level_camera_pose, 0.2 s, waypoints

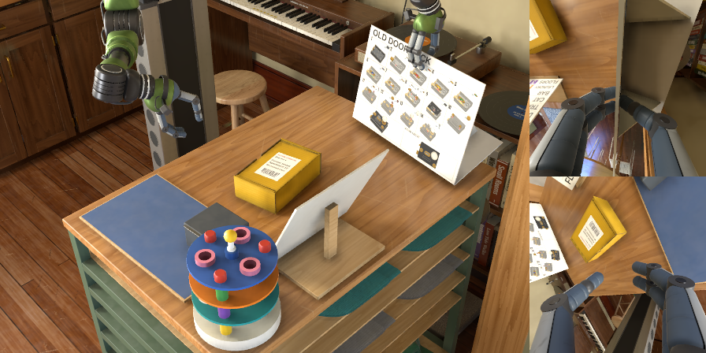R -229 927 1469, 49 86 16, -80 52 -30, 40, tips 0 -29 145, 12 28 147, -12 28 147. L 390 876 1656, -13 97 -19, 83 21 52, 0, tips 0 8 144, 12 -7 146, -12 -6 147. Base. Camera 1160, -2 60 80, 100 4 0
R443732617549586516420552470040t500500500i500500500m500500500 L598719664487597481583521552000t500500500i500500500m500500500 B500500500

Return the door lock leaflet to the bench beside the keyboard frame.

Ri500501500 L596714663487597481583521552000t500486494i500510495m500513494
